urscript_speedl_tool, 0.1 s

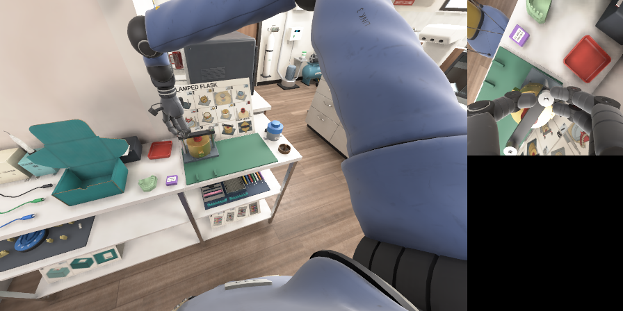R -236 420 553, 0 100 0, -71 0 70, 23, tips 0 -26 158, 15 17 160, -15 24 161. Camera 559, 0 71 71, 100 0 0

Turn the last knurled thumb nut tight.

speedl(in_tool([-0.001, -0.001, -0.030, 0.00, 0.00, 0.00]), a=5)
rq_move(204)
set_thumb([0.000, 0.000, 0.000])
set_index([0.000, 0.000, 0.000])
set_middle([0.000, -0.013, -0.001])
